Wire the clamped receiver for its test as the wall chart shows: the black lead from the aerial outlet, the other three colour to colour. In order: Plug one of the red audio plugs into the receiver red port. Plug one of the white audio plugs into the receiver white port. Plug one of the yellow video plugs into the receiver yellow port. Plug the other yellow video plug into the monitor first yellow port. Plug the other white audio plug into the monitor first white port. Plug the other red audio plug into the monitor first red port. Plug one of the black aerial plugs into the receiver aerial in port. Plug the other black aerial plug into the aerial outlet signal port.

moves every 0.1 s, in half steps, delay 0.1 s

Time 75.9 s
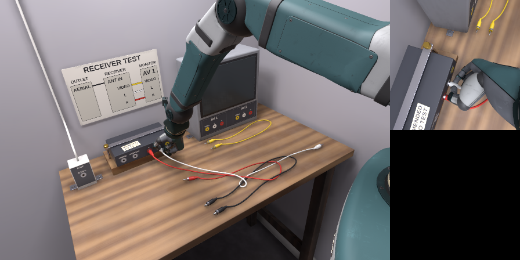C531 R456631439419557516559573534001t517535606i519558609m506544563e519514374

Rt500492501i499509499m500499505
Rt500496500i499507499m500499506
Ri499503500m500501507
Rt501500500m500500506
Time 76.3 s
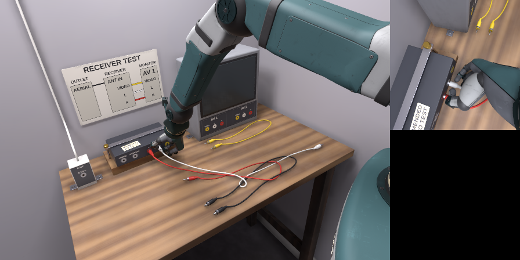C531 R456631439419557516559573534012t517528607i518566608m506543568e519514374

R506496497m500500505
R514492492
R527480485500502500500m500500502
R538470478
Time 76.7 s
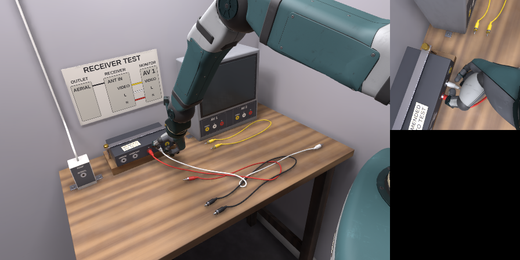C531 R458630437419557516559573534012t517528607i517566608m506543573e519512373

R552464477505494496500
R566464480511482493500
R579480499521466484500
R591498517530450476500
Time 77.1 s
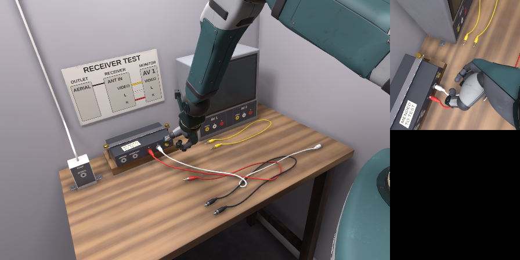C531 R470622433420559513558568544012t518528607i517566608m506543574e525501371

R596512529536440470500
R599518536539436464500
R601520537539436460500
R599520536539436456500
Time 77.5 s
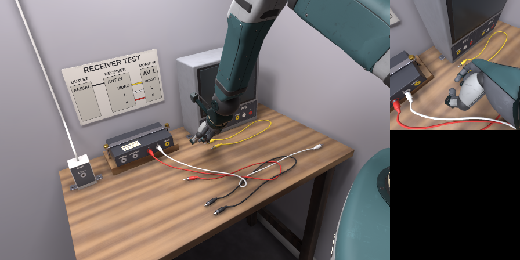C531 R491626439435576498543539582012t518528607i517566608m506543574e535499376

R596518534537438455500
R589518530533444454500
R571514522525458464500
R547508515517472475500
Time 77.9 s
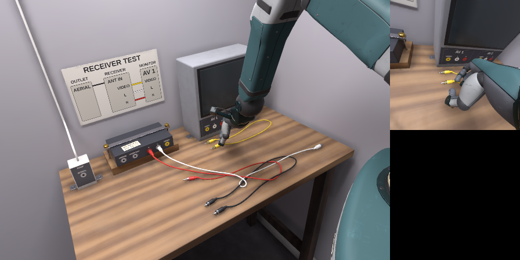C531 R512630445464593498510506599012t518528607i517566608m506543574e544500382

R523504508508486486500
hold
hold
hold
R492506507500498500500
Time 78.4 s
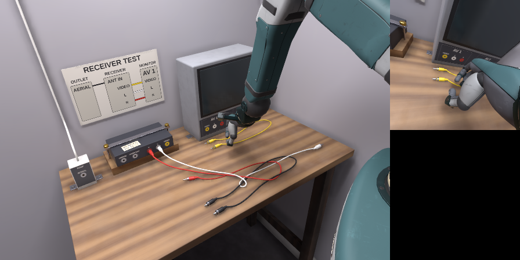C531 R516631447472596500501500600012t518528607i517566608m506543574e546501383

R479516516
R467528525502496501500
R462536531502496501500
R470538524500496500500
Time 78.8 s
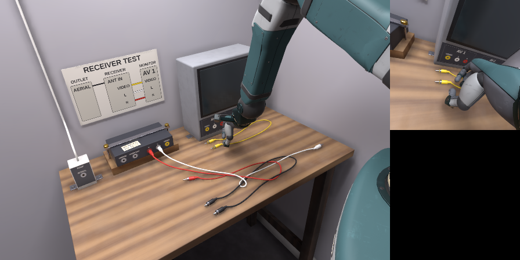C531 R512634450472596500499500600012t518528607i517566608m506543574e544506385

R483534513
R493524505
R497514501
R500506500
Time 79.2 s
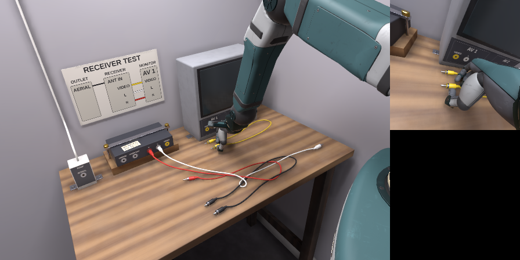C531 R508642454472596499497500600012t518528607i517566608m506543574e542514388

hold
hold
hold
hold
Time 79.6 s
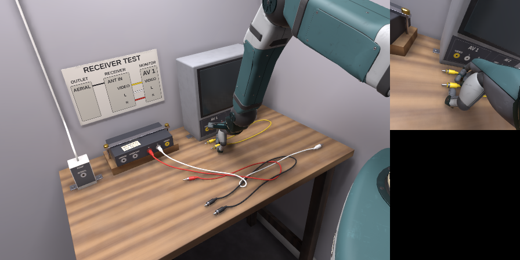C531 R508642454472596499497500600012t518528607i517566608m506543574e542514388

Rt500505500i501495500
hold
Ri501495500
Ri500495500
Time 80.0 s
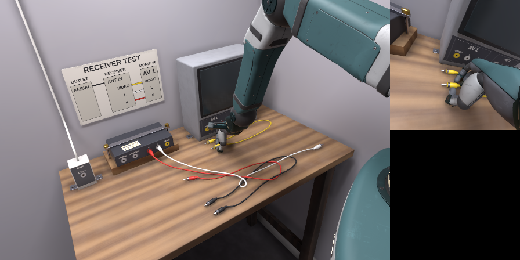C531 R508642454472596499498500600007t518531607i518562608m506543574e542514388

Rt500501500i500495500
Rt500502500i500499500
Rt500499499i500499499
Rt501501498i501497498m500500497
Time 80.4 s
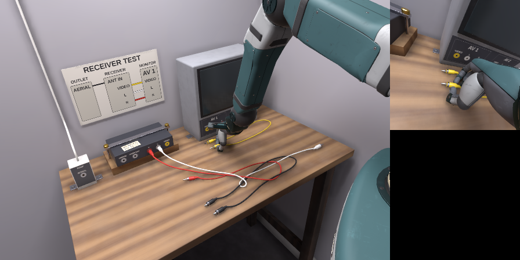C531 R508642454472596499498500600003t517533607i518559609m506543574e542514388

hold
Rt500503499i500496499m500500497
Rt500503499i500497499m500500497
Rm500500497
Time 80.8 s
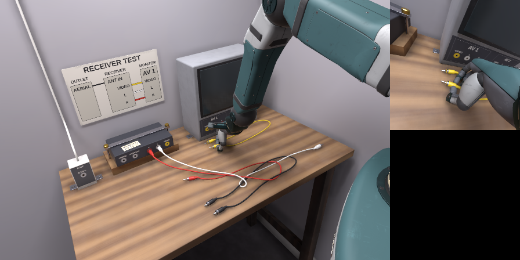C531 R508642454472596499498500600002t518533606i519557607m506543571e542514388

Rt500504499i501497499m500500497
R500500500502506505500m500500497
R501502498501516514500m500500497
R501502498502528529500i500496498
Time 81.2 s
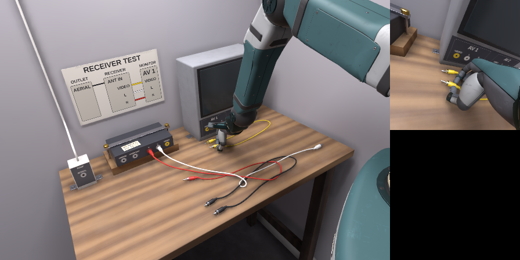C531 R508642454471596500499500600001t518534606i519557608m507544567e542514388

R501502498506540542500
R501504498512544553500m500501499
R501504498516540557500
R499504497516532553500
